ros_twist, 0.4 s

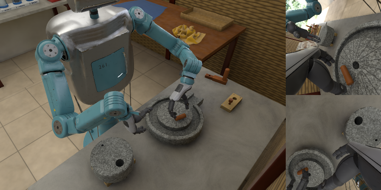R 477 -82 199, 0 90 -43, 0 -43 -90, 88, tips 15 -4 125, 21 99 126, 4 99 125. L 512 112 126, 38 -5 -93, 17 99 2, 72, tips 15 -3 125, 21 -90 125, 4 -90 125. Base. Camera 866 -470 863, -52 50 -69, 70 71 -1

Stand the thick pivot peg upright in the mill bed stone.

right_twist: {linear: {x: 0.000, y: 0.000, z: 0.000}, angular: {x: 0.00, y: 0.00, z: 0.00}}
right_gripper: {position: 0.088}
right_thumb: {thumb_x: 0.000, thumb_y: 0.000, thumb_z: 0.000}
right_index: {index_x: 0.000, index_y: 0.000, index_z: 0.000}
right_middle: {middle_x: 0.000, middle_y: 0.000, middle_z: 0.000}
left_twist: {linear: {x: 0.000, y: -0.011, z: 0.007}, angular: {x: 0.08, y: 0.07, z: 0.91}}
left_gripper: {position: 0.072}
left_thumb: {thumb_x: 0.000, thumb_y: 0.000, thumb_z: 0.000}
left_index: {index_x: 0.000, index_y: 0.000, index_z: 0.000}
left_middle: {middle_x: 0.000, middle_y: 0.000, middle_z: 0.000}
cmd_vel: {linear: {x: 0.000, y: 0.000}, angular: {z: 0.000}}
